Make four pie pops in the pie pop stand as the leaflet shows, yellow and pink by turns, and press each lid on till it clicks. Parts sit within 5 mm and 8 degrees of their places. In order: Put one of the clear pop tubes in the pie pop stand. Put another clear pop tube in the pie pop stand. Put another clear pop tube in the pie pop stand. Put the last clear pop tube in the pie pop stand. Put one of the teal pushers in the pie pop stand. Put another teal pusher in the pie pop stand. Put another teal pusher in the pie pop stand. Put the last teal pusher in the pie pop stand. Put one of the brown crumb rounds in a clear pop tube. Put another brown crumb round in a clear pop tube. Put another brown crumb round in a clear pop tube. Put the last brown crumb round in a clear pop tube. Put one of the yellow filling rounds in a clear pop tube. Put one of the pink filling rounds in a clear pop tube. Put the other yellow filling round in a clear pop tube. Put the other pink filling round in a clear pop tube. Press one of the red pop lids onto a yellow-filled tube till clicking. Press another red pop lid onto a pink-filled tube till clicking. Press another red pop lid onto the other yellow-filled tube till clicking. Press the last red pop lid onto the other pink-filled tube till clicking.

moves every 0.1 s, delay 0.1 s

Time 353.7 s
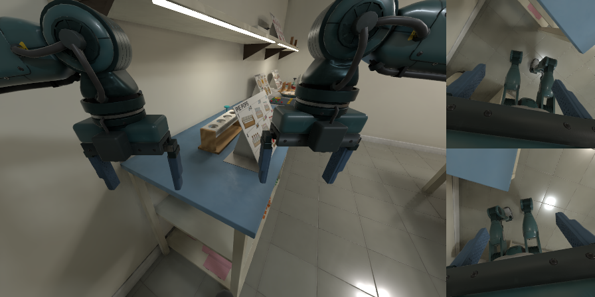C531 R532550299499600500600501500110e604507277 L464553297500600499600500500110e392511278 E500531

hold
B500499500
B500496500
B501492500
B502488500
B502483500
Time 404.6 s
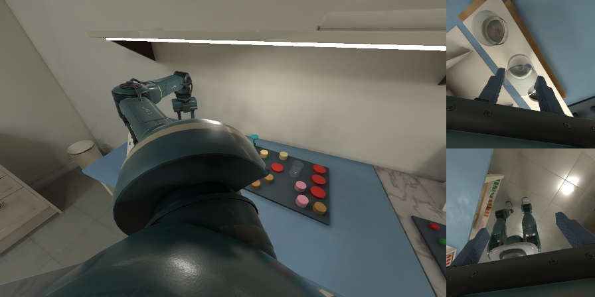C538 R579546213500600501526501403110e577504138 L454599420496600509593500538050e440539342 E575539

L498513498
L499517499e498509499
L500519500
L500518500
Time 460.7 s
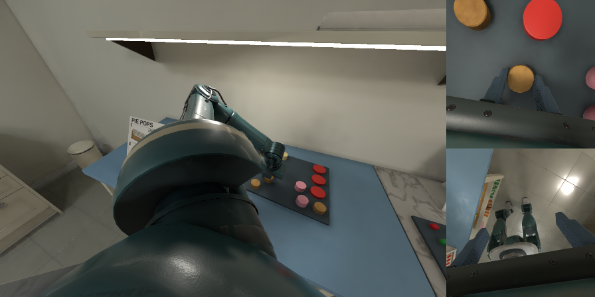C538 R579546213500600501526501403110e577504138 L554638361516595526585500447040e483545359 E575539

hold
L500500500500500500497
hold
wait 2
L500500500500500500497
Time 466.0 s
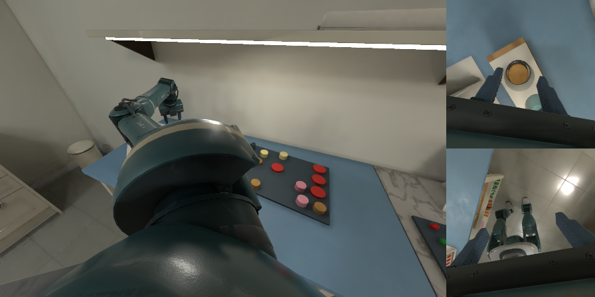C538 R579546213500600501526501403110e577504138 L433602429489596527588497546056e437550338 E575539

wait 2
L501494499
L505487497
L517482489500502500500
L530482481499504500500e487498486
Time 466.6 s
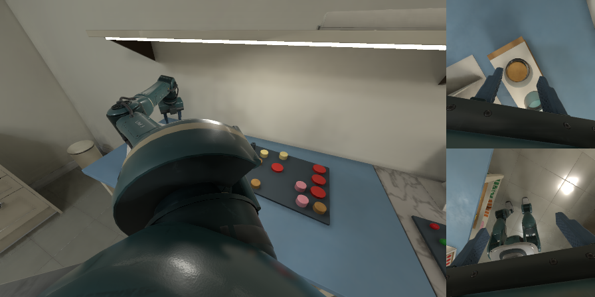C538 R579546213500600501526501403110e577504138 L436598427489596527589497546056e435549337 E575539

L539485474499508500500e486501486
L545489472499511499500e488503487
L547493470498513499500e490502488
L548494470497514499500e493501491
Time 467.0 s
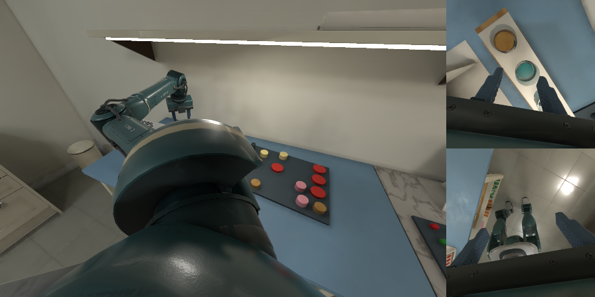C538 R579546213500600501526501403110e577504138 L454593415493596527595498533056e430549331 E575539

L548494470497514500500e497501496
L548495470498514500500
L549495470498514499500
L549496469497514499500e503500504
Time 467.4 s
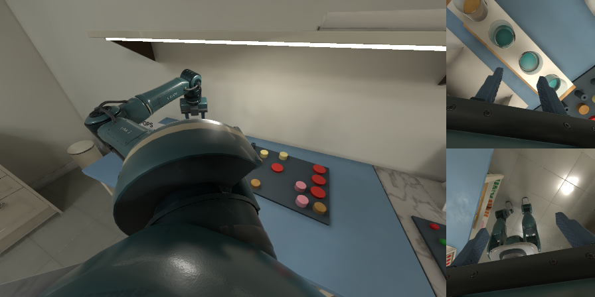C538 R579546213500600501526501403110e577504138 L473590402498597526599499513056e429549329 E575539

L549496469497514499500e506502507
L549498470498514500500e507500509
L548500470498514500500e509499511
L549503470497515500500e512501514
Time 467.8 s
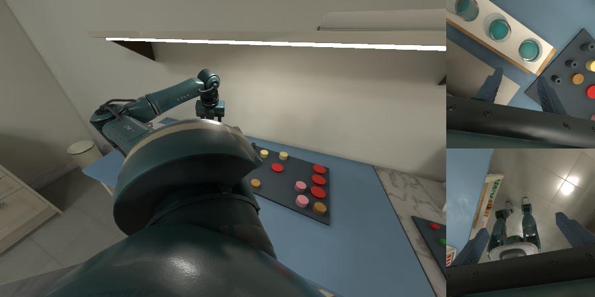C538 R579546213500600501526501403110e577504138 L493589389503597523600499493056e432549333 E575539

L548506470497514500500
L548509470498514500500
L547512470498514500500
L547514470498514500500e523497520
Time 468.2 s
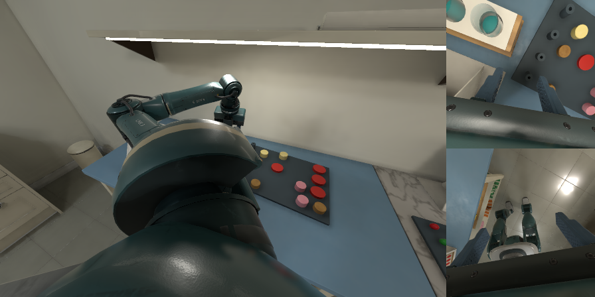C538 R579546213500600501526501403110e577504138 L515593375507598519596499471056e439548340 E575539

L546516471498513500500e527498521
L546516471498513500500e532496522
L546517471498514501500e535495522
L545518470498514501500
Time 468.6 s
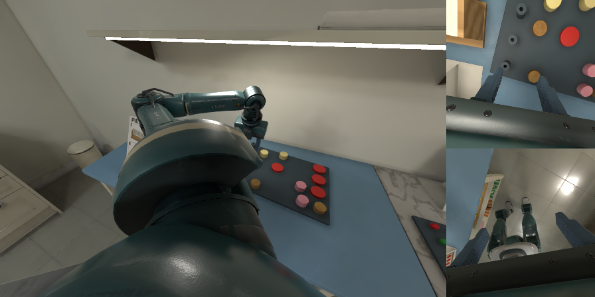C538 R579546213500600501526501403110e577504138 L532599364508599515589500455056e452546350 E575539

L546517471499513500500
L545519471498513500500
L545519471498513500500
L544520471498513501500
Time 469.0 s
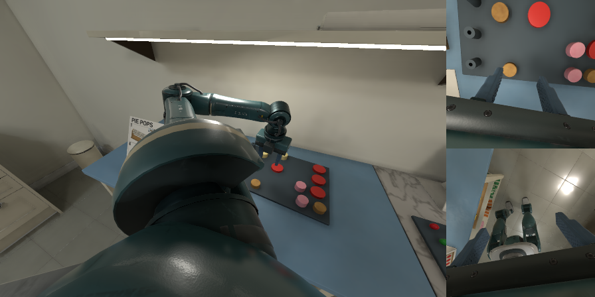C538 R579546213500600501526501403110e577504138 L550606352510599512579499439056e471544357 E575539

L544520471499513501500
L544520471499513501500
L544521471499513501500
L544521471499514501500e554502497
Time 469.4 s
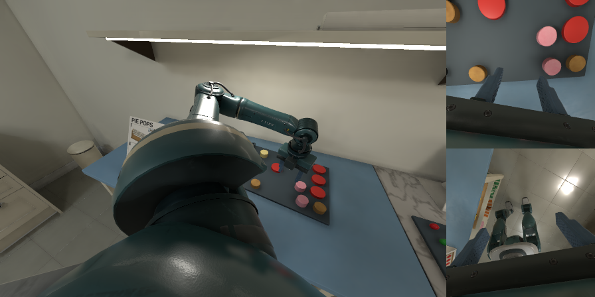C538 R579546213500600501526501403110e577504138 L569615340509599509567500425056e494544359 E575539

L544522471499513501500e555502492
L544521472499513500500
L541521473499512501500
L537519476499511501500
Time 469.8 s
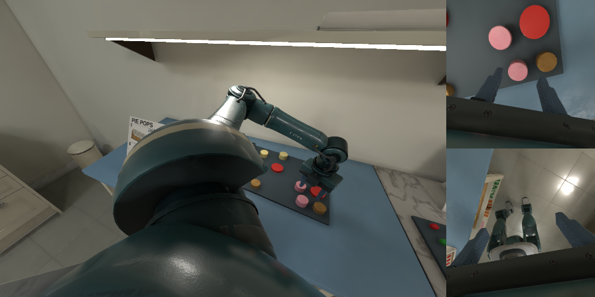C538 R579546213500600501526501403110e577504138 L586624328509599506552500414056e516546355 E575539

L528514482499508500500
L517509489500505500500
L507504495500503500500
L502501498
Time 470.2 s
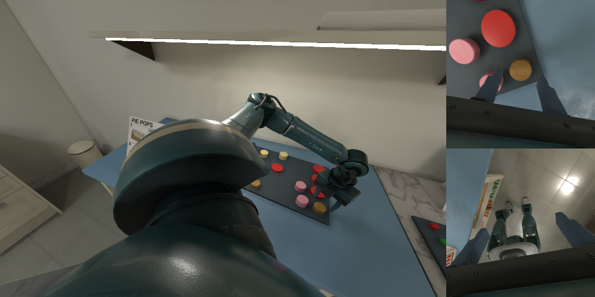C538 R579546213500600501526501403110e577504138 L595628323508600505544501410056e526549350 E575539

hold
hold
L500506502500500500497
L499513502500500500496
L499521501500500500497
